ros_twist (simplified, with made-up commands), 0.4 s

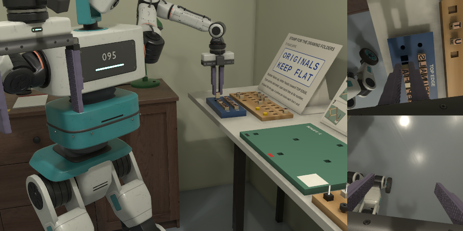R 417 -344 287, 0 0 -100, 0 -100 0, 128. L 81 587 66, 0 0 -100, 57 82 0, 16. Base. Camera 1031 -629 500, -67 67 -33, 71 70 -3

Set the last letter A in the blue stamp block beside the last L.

right_twist: {linear: {x: 0.000, y: 0.000, z: 0.000}, angular: {x: 0.00, y: 0.00, z: 0.00}}
right_gripper: {position: 0.128}
left_twist: {linear: {x: 0.000, y: 0.000, z: -0.025}, angular: {x: 0.00, y: 0.00, z: 0.02}}
left_gripper: {position: 0.000}
cmd_vel: {linear: {x: 0.000, y: 0.000}, angular: {z: 0.000}}
